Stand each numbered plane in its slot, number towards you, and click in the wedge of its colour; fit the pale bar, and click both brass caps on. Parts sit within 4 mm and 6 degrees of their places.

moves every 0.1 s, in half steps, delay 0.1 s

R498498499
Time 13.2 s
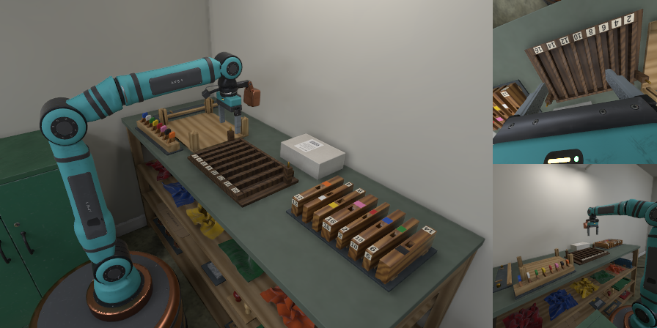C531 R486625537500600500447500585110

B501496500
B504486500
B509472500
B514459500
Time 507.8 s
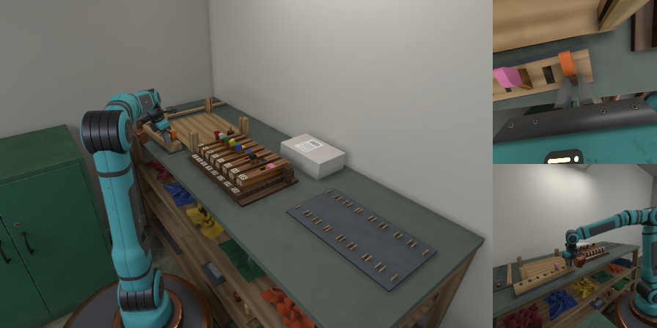C531 R407672599520597516562500422014

R504528502506500492500
R504528502505500493500
R504528502505502493500
R503528503505502493500
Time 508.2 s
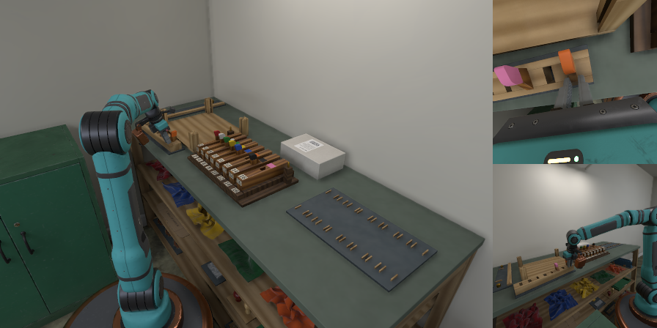C531 R407672599524595519562500422014

R503528503508502492500
R503528503508500492500
R503528503506500492500
R503528503505500493500
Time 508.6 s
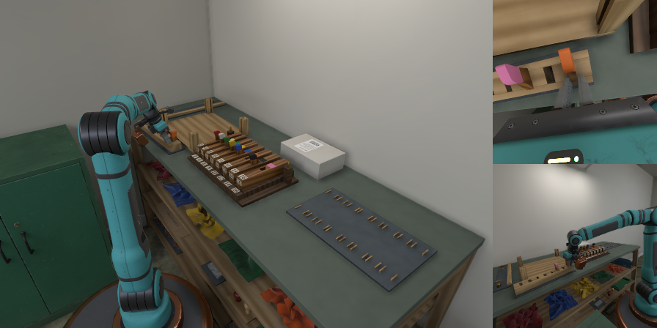C531 R407671599527594522562500422014

R503528503505500493500
R503528503505500493500
R503528503504500495500
hold
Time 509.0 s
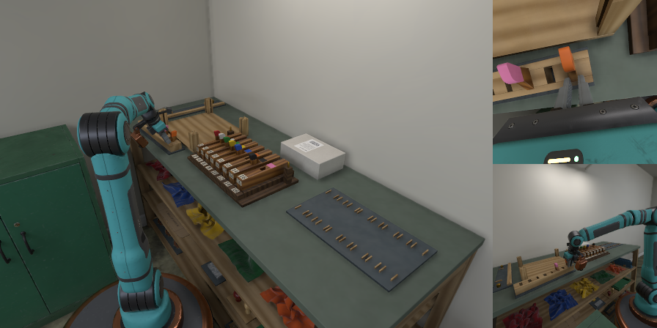C531 R407671599531592524562500422013

hold
R502514501491500511510
R500500500482500523507
R502498501475500533500
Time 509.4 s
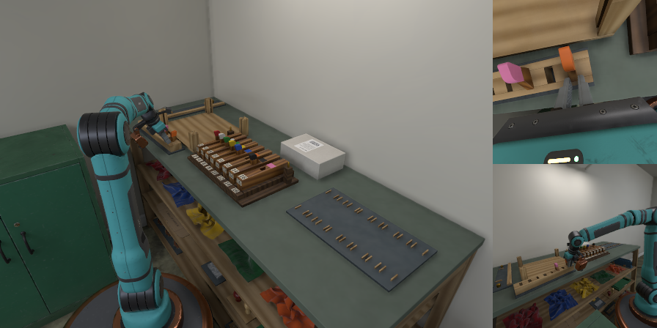C531 R407671599531592524562500422017

R502498501472500534500
R501498498472500536500
R499498497474500535500
R499496497483500525500
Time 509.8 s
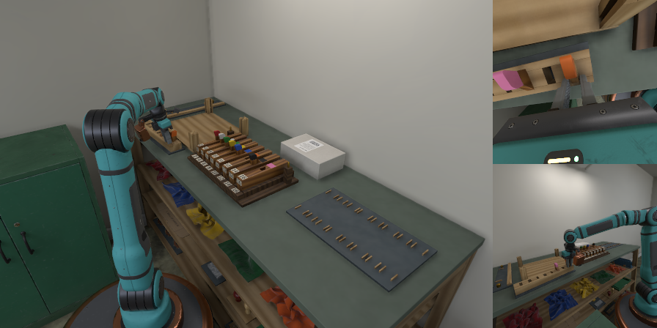C531 R407672599511599508562500422020

R500498496
hold
hold
hold
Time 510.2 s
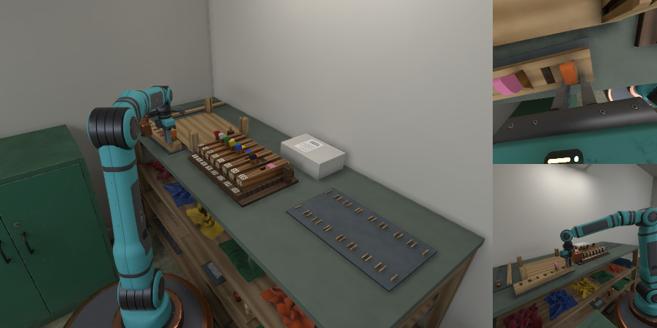C531 R407672599500600501562500422020

hold
R499514497
R499530497
R501530498501500498500
R501530498502500496480
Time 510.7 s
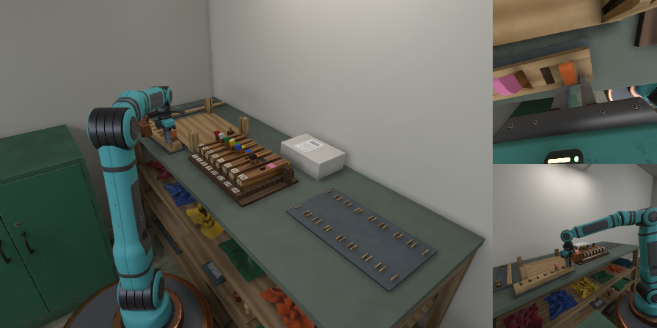C531 R407672599500600501562501422020

R501530498503500493500
R499530502505500493500
R500530500506502492500
R500528500506502492500
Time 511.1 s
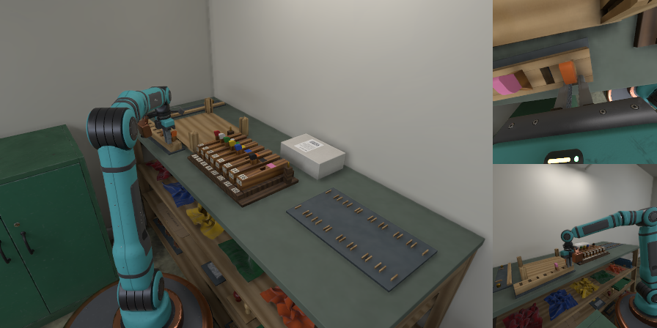C531 R407672599503600502562500422013

R500528500507502490500
R500528500508502491500
R500528500508502491500
R500528500507500490500
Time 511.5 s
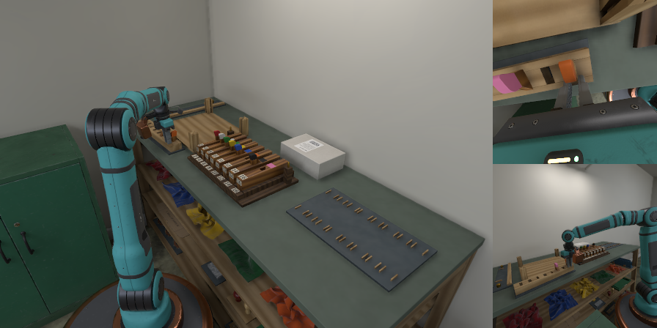C531 R407672599506600505562500422013

R500528500507500490500
R502528501507500490500
R502528501507500490500
R502528501507500490500
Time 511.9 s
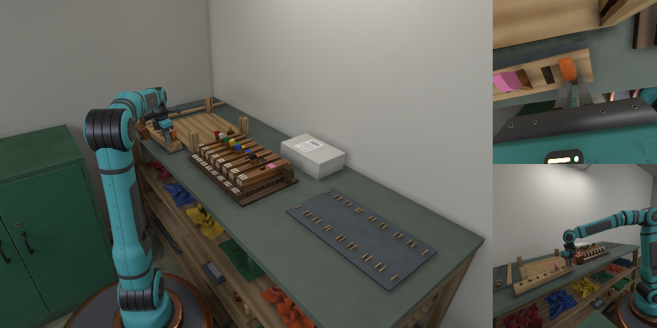C531 R407672599510599508562500422013

R502528501508500491500
R502528501508500491500
R502528501507500490500
R502528501506500492500
